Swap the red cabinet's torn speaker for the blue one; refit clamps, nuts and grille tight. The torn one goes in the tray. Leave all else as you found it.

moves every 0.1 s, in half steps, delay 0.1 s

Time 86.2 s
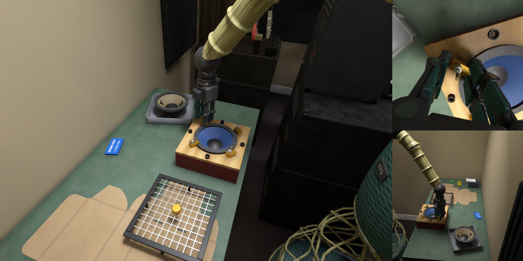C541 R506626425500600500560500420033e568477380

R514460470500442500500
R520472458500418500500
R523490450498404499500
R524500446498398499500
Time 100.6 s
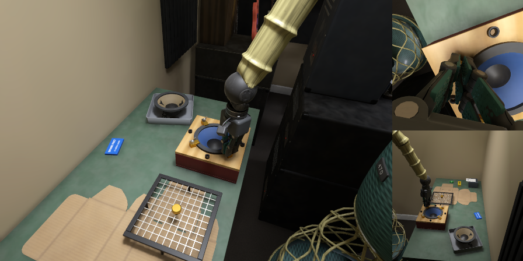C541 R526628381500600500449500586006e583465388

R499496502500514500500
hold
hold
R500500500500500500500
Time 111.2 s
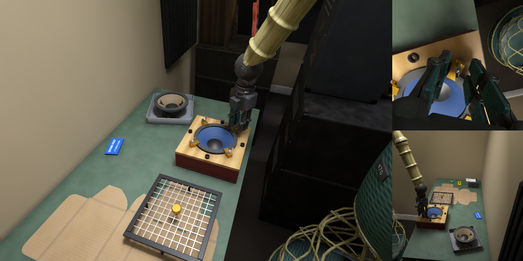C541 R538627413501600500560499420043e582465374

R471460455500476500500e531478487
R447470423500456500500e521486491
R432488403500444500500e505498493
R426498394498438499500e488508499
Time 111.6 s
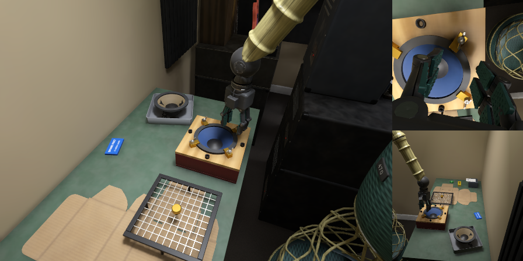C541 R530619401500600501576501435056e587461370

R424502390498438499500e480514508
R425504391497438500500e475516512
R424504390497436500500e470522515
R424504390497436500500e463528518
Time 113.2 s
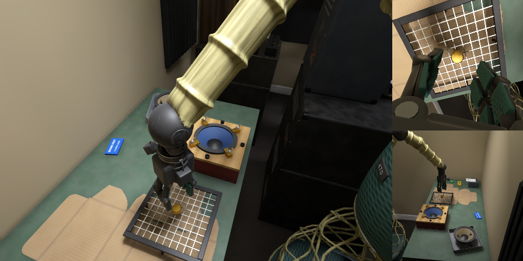C541 R484621333500600500580500560056e563482371

hold
R500522500500500500494
R500546500e475528514
R500572500e462546522
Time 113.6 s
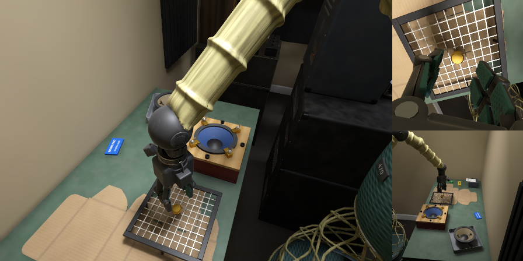C541 R484624333500600501580500560050e562483371

R500584500e458554522
R501568498e466548520
R501542498e479530512
R501518498e492512504
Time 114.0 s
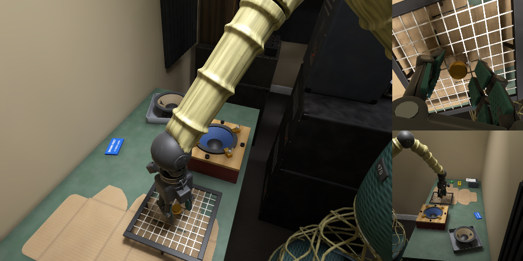C541 R483639333500600501580499560050e554493375

R500504500e497502500
hold
R500500500500500500460
R502500501500500500460
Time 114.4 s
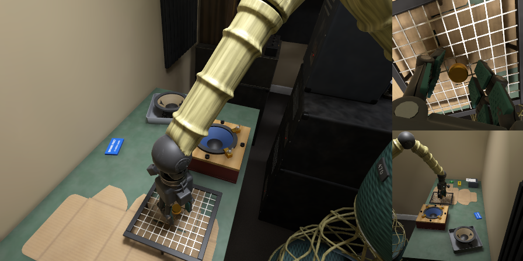C541 R483640333500600501580500560050e553495376

R500500500500500500460
R501500498500500500475
R501498498
R500488500
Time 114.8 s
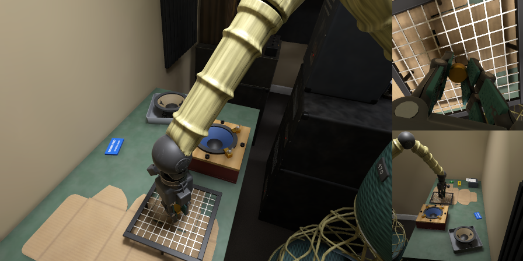C541 R483641333500600501580500560025e553495376

R500476500
R500454500
R500432500
R500414500
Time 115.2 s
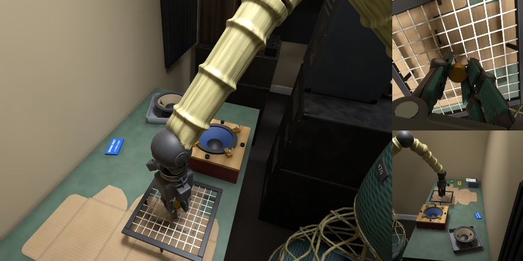C541 R483634333500600501580500560025e555492376

R500408500e538456522
R500406500
R500414500
R498434499
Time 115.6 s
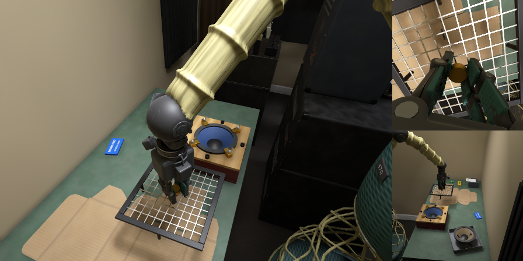C541 R483614333500600501580500560025e563482380

R500458497
R500482500
hold
R500500500
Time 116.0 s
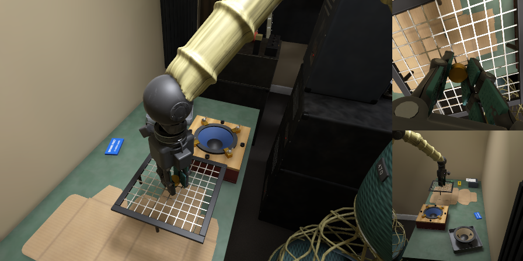C541 R483607333500600501580500560025e567478381

hold
R502498501
R508498516
R516498536e513492531
R530498565e524484553
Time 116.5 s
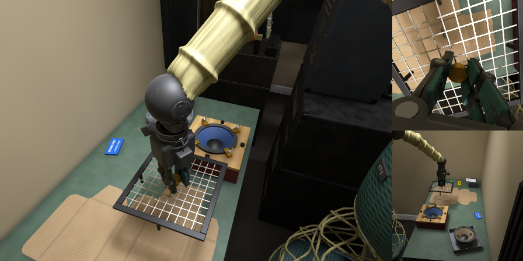C541 R484607335500600501580500560025e568478381

R543498592
R551496605
R553496609e549476573
R554498611501502498500e549482576
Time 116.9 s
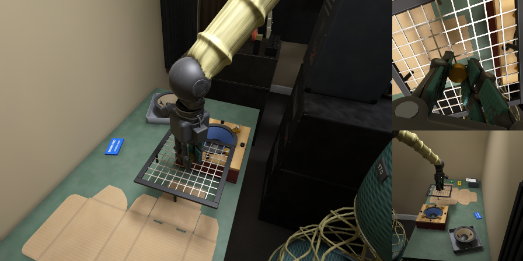C541 R495607358499600500580500561025e578472398

R554498614e550482575
R554498614e554484572
R555498612501500498500e556488569
R555498610e558490568
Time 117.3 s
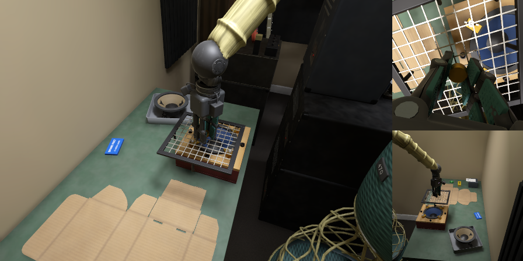C541 R507607383500600500580500560025e589469415

R551500605e554492562
R540516585e533502547
R527532558e509510529
R512536528e490512510
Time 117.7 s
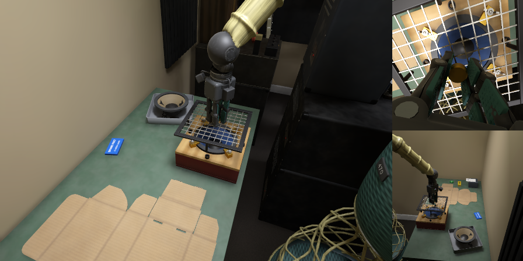C541 R515609400500600500580500560025e597468425

R503526507e486510500
R500512500
hold
hold
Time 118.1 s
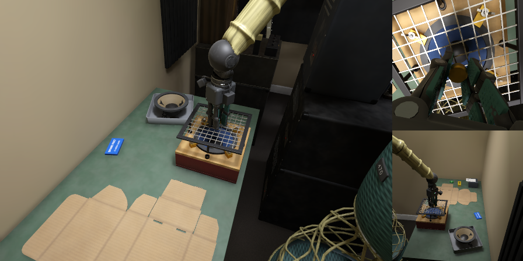C541 R516614402500600501580499560025e595470426

hold
hold
hold
R498512499
R500526497
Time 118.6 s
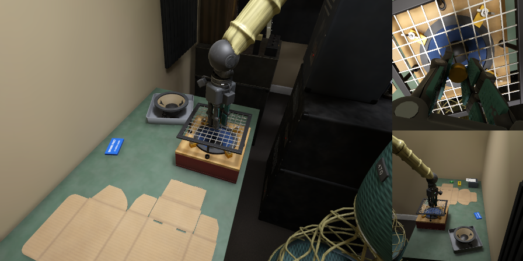C541 R516615402500600501580499560025e594471426

R501532498
R501528498
R500526497
R498526499
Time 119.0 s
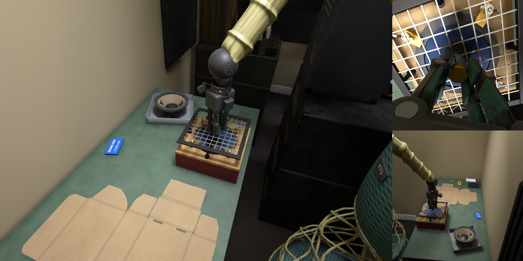C541 R516620402500600501580499560025e591472425

R500534497
R500540497e477520501
Re478520504
hold
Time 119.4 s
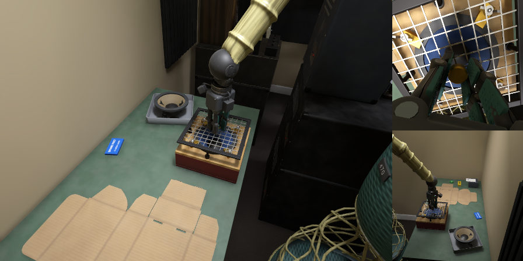C541 R516621403499600502580500560025e590472425

R500526497
R500512497
R500500497
R500490497
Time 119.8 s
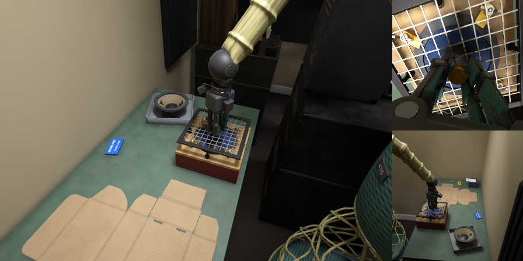C541 R516621403500600501580499560024e590473425

R500488497
hold
hold
R501498498500500500500
hold
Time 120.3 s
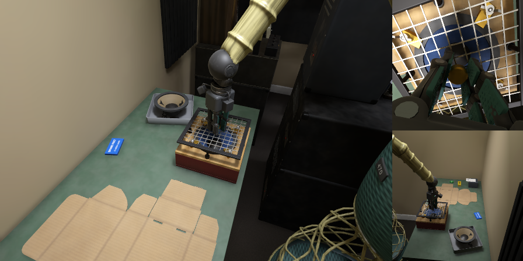C541 R516621403500600501580499560024e591472425

hold
hold
R500498500
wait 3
R500500500500500500532
hold
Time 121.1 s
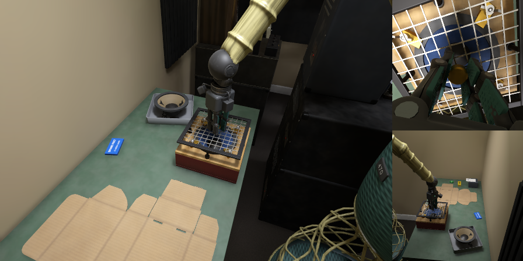C541 R516621403500600501580500560024e591472425

hold
hold
hold
hold
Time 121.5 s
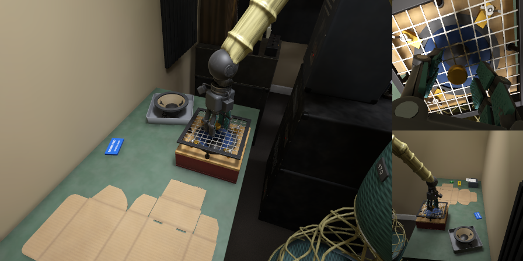C541 R516621403500600501580500560056e591473425

R501496498
R500480497
R501458496
R504434491
R511420481500502500540e553464498
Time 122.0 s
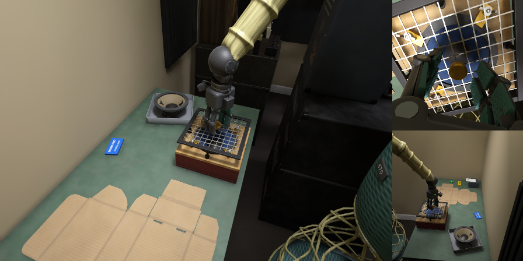C541 R516617402500600501580500560056e593471425

R525418464500500500540e557462492
R535426454500500500540e558460484
R533440453498500499524e550468481
R525454461e538476485
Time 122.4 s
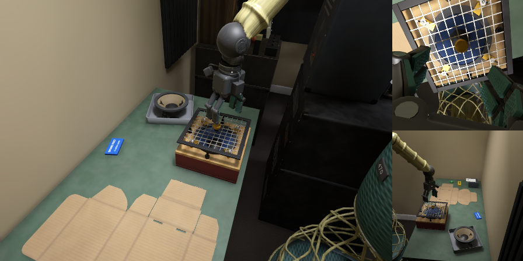C541 R521600396499600501580500559099e606462423

R517470473e525486493
R510482485
hold
R501498498
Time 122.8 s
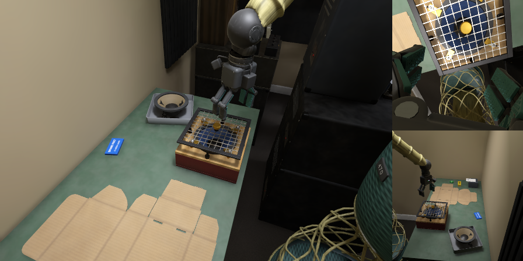C541 R525593389500600500580500560100e612458420

hold
hold
hold
hold
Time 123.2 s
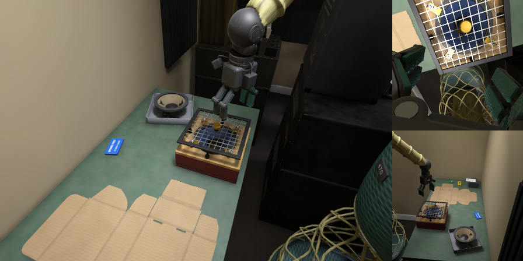C541 R525592389500600500580500560100e612458421

hold
hold
hold
hold
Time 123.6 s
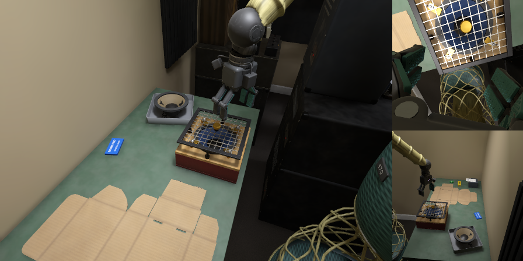C541 R525592389500600500580500560100e612458421

hold
hold
hold
hold
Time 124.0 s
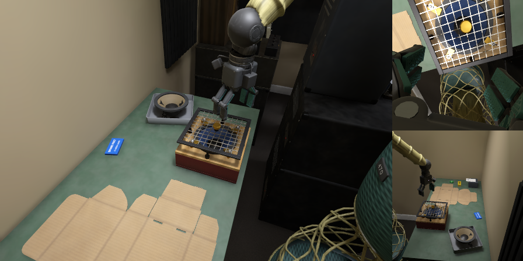C541 R525592389500600500580500560100e612458421

done
